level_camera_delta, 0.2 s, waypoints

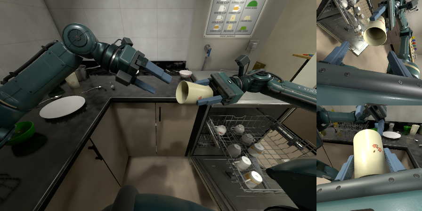R 125 180 306, -98 15 -14, -18 -25 95, 67. L 0 142 293, 85 53 2, 43 -66 -62, 93. Base. Head -14 37. Camera 1225, 0 60 80, 100 0 0

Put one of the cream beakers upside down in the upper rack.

R550514499507497482496 L478498526499497502494 B500500500 E501500
